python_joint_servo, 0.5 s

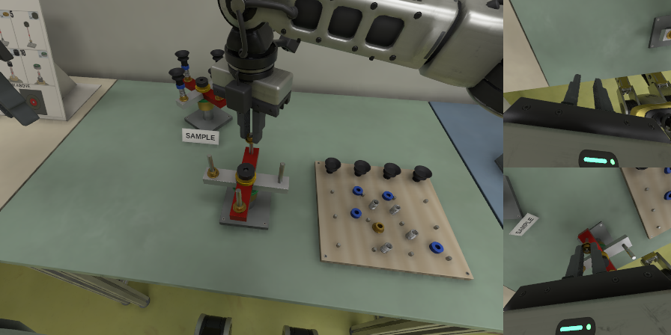R joints 91 6 -85 84 -89 96 -77, 424 46 958, 0 0 -100, -41 -91 0, 15. L joints 99 80 -73 119 -75 112 20, 330 349 1052, 0 0 -100, -38 -93 0, 25. Torso joints 377. Base. Camera 115 9 1244, 62 7 -78, 12 -99 0
right.servo_j([1.590, 0.096, -1.477, 1.469, -1.560, 1.667, -1.348])
right.gripper.move(0.015)
left.servo_j([1.734, 1.395, -1.276, 2.071, -1.315, 1.953, 0.343])
left.gripper.move(0.025)
torso.move(0.377)
base.move(0.000, 0.000, 0.000)

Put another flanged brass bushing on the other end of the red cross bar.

right.servo_j([1.553, 0.100, -1.507, 1.476, -1.594, 1.630, -1.348])
right.gripper.move(0.000)
